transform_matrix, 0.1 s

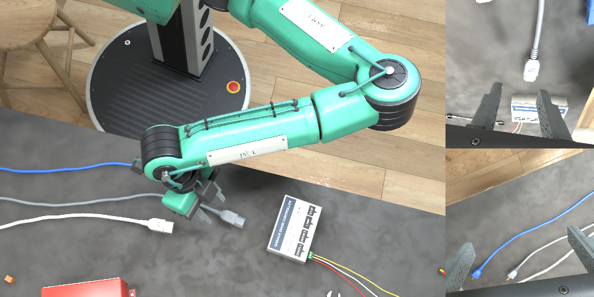R 492 -100 231, 0 0 -100, 0 100 0, 110. L 475 408 100, 3 42 -91, -100 7 0, 41. Camera 700 534 1086, -33 -15 -93, -43 90 0
right matrix: -1.000 0.000 -0.003 0.492 0.000 1.000 -0.001 -0.100 0.003 -0.001 -1.000 0.231; gripper: 0.110
left matrix: -0.064 -0.998 0.026 0.475 -0.906 0.069 0.417 0.408 -0.417 0.003 -0.909 0.100; gripper: 0.041

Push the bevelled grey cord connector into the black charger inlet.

right matrix: -1.000 0.000 -0.002 0.492 0.000 1.000 -0.001 -0.100 0.002 -0.001 -1.000 0.231
left matrix: -0.015 -1.000 0.007 0.465 -0.904 0.017 0.427 0.414 -0.427 0.000 -0.904 0.069
